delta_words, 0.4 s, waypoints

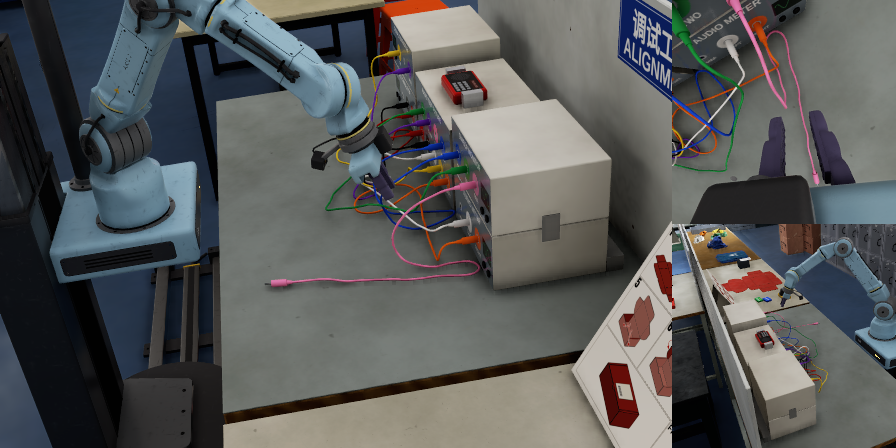R 7 703 1299, 40 91 -4, -11 0 -99, 24. Base. Camera 889, -6 51 86, 99 11 0

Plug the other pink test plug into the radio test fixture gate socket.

R left 60 down 16 near 12 cw 39 B500500500
